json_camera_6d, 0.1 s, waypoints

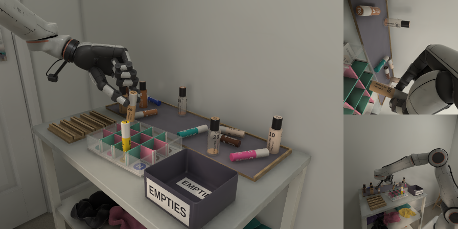R -115 -45 777, 58 75 -31, 71 -28 65, 7, tips 22 46 176, 22 85 178, 10 64 89, -14 61 79, -31 59 72. Base. Camera 1200, 1 -92 -38
{"arm": {"position": [-0.115, -0.045, 0.777], "rotation": [-0.394, 0.600, 0.696, 0.709, -0.283, 0.646], "gripper": 0.007, "thumb": [0.022, 0.046, 0.176], "index": [0.022, 0.085, 0.178], "middle": [0.010, 0.064, 0.089], "ring": [-0.014, 0.061, 0.079], "little": [-0.031, 0.059, 0.072]}, "base": [0.000, 0.000, 0.000]}

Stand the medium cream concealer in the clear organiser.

{"arm": {"position": [-0.126, -0.041, 0.770], "rotation": [-0.305, 0.706, 0.639, 0.713, -0.275, 0.644], "gripper": 0.000, "thumb": [0.022, 0.057, 0.173], "index": [0.024, 0.074, 0.175], "middle": [0.010, 0.063, 0.090], "ring": [-0.014, 0.061, 0.079], "little": [-0.030, 0.059, 0.072]}, "base": [0.000, 0.000, 0.000]}
